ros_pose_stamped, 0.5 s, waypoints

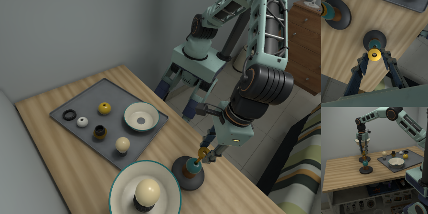R 538 327 212, 1 0 -100, -81 -58 -1, 41. Camera 859 290 667, -59 -29 -75, -60 78 17
pose: {position: {x: 0.5379, y: 0.3274, z: 0.2116}, orientation: {x: -0.890, y: 0.456, z: -0.007, w: 0.002}}
gripper: {position: 0.0412}

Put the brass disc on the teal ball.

pose: {position: {x: 0.5384, y: 0.3265, z: 0.1866}, orientation: {x: -0.890, y: 0.456, z: -0.007, w: 0.002}}
gripper: {position: 0.0313}
